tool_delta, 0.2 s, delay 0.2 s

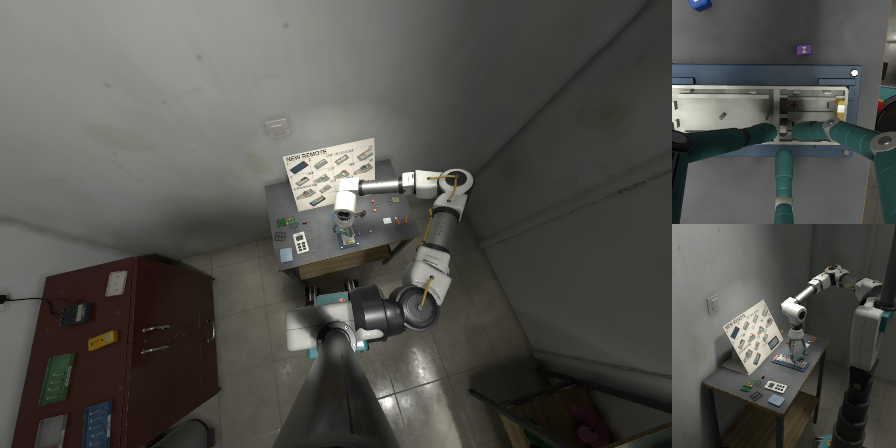R 35 1025 355, 2 100 0, -26 1 -96, 15, tips 0 -14 200, 13 7 200, -12 7 199. Base. Camera 1073, 0 93 36, 100 0 0

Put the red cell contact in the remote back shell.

R500501493500500500499t500500500i499500500m500500500 B500500500
